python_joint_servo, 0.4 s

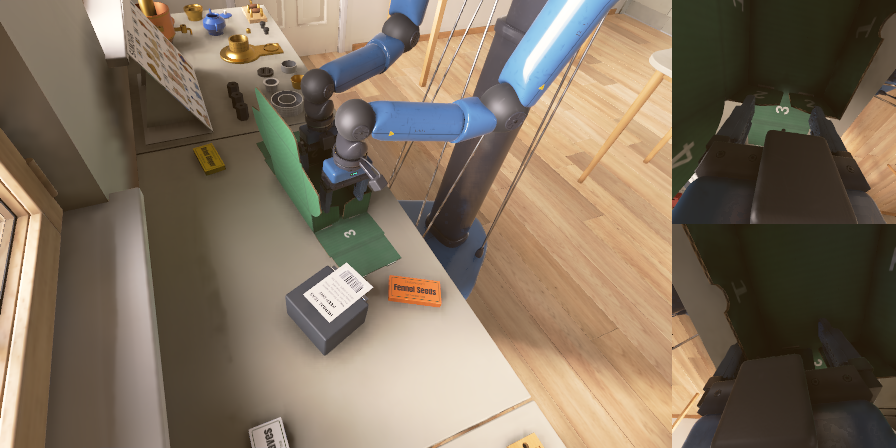R joints -17 4 88 4 -93 -72, 434 -87 37, -4 7 -100, 100 -1 -4, 93. L joints -15 9 90 4 -98 -75, 483 91 86, 2 -7 -100, -100 1 -2, 79. Torso joints 731. Base. Camera 829 586 710, -36 -53 -76, -86 51 5
right.servo_j([-0.303, 0.075, 1.528, 0.077, -1.624, -1.249])
right.gripper.move(0.093)
left.servo_j([-0.263, 0.166, 1.568, 0.066, -1.702, -1.313])
left.gripper.move(0.079)
torso.move(0.731)
base.move(0.000, 0.000, 0.000)

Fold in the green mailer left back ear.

right.servo_j([-0.308, 0.065, 1.749, 0.086, -1.845, -1.227])
left.servo_j([-0.260, 0.176, 1.521, 0.069, -1.685, -1.317])
left.gripper.move(0.080)
